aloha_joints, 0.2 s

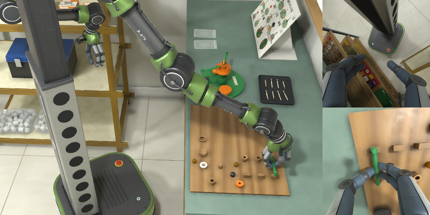R joints 44 29 43 16 -34 155, 521 -624 891, -1 0 -100, -87 50 1, 5, tips 0 -11 145, 12 11 147, -12 11 146. L joints -6 -48 128 -15 -95 -74, 116 188 961, -9 -39 -92, -24 90 -36, 49, tips 0 34 146, 12 -32 146, -12 -33 147. Torso joints 825. Base. Camera -293 -1303 2118, 32 65 -69, 89 -45 -1
[-0.111, -0.846, 2.235, -0.256, -1.655, -1.283, 0.39, 0.000, 0.034, 0.146, 0.012, -0.032, 0.146, -0.012, -0.033, 0.147, 0.769, 0.507, 0.746, 0.287, -0.595, 2.707, 0.04, 0.000, -0.011, 0.145, 0.012, 0.011, 0.147, -0.012, 0.011, 0.146, 0.825, 0.000, 0.000, 0.000]

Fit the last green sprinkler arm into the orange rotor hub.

[-0.110, -0.846, 2.235, -0.256, -1.654, -1.285, 0.39, 0.000, 0.034, 0.146, 0.012, -0.033, 0.146, -0.012, -0.033, 0.147, 0.769, 0.484, 0.822, 0.268, -0.645, 2.731, 0.00, 0.000, 0.006, 0.137, 0.012, -0.004, 0.140, -0.012, -0.001, 0.141, 0.825, 0.000, 0.000, 0.000]
